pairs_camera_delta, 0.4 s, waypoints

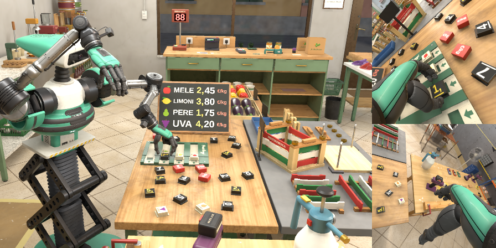R -246 -118 1210, -2 94 35, 82 21 -54, 96, tips 15 -12 123, 21 106 124, 4 106 125, -13 107 122, -28 104 102. L -101 133 1733, -2 94 35, -100 -2 0, 46, tips 15 -16 124, 24 -77 125, 7 -78 125, -10 -39 64, -21 -39 58. Base. Camera 775, 2 -94 -35

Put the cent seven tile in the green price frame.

R: position x=+0 y=+0 z=+0 rotation rx=+0.0 ry=+0.1 rz=-0.1 | L: position x=-10 y=-1 z=-80 rotation rx=+0.1 ry=-12.1 rz=-4.4 grip=+7 thumb thumb_x=+0 thumb_y=+3 thumb_z=+0 index index_x=-1 index_y=-3 index_z=+0 middle middle_x=+0 middle_y=-2 middle_z=+0 ring ring_x=+0 ring_y=+0 ring_z=+1 little little_x=+0 little_y=+0 little_z=+1 | base forward=+0 left=+0 turn_left=-0.1
